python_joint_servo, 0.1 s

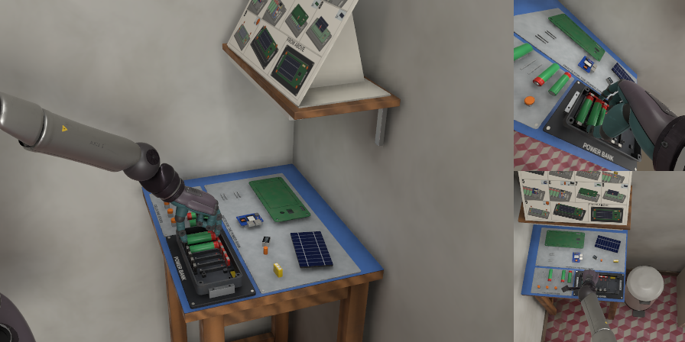R joints -5 12 0 111 -35 25 50, 544 13 44, 2 -1 -100, 95 -30 2, 40, tips 15 10 124, 15 83 126, 7 45 63, -10 43 56, -22 42 51. Torso joints 486. Base. Camera -9 -928 771, 53 71 -47, 80 -60 0
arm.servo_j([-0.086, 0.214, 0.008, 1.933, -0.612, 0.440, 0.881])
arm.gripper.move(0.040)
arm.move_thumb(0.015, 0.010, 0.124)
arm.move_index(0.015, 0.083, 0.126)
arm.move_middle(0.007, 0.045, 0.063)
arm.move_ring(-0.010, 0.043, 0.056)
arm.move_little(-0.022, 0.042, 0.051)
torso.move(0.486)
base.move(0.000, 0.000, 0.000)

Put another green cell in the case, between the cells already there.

arm.gripper.move(0.025)
arm.move_thumb(0.015, 0.019, 0.124)
arm.move_index(0.016, 0.074, 0.126)
arm.move_little(-0.022, 0.042, 0.050)
